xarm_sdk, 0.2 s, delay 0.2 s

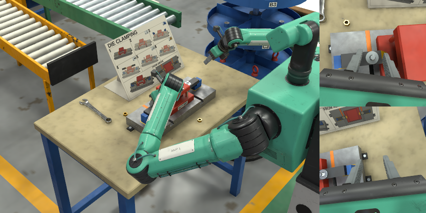R 614 -283 155, 58 -1 -82, -3 -100 -1, 47. L 616 100 109, 56 -15 -82, -26 -96 0, 47. Base. Camera -400 1186 1245, 53 -58 -62, -74 -67 -1
right.set_servo_cartesian([614.3, -283.4, 155.0, -179.2, -35.2, -2.3])
right.set_gripper_position(366)
left.set_servo_cartesian([615.9, 100.4, 109.1, 179.8, -35.4, -15.1])
left.set_gripper_position(361)
base.move(0.0, 0.0, 0.0)

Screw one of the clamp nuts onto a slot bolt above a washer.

right.set_servo_cartesian([614.3, -283.3, 155.0, -179.2, -35.2, -2.3])
left.set_servo_cartesian([619.8, 102.3, 119.7, 179.5, -34.9, -14.4])
left.set_gripper_position(330)
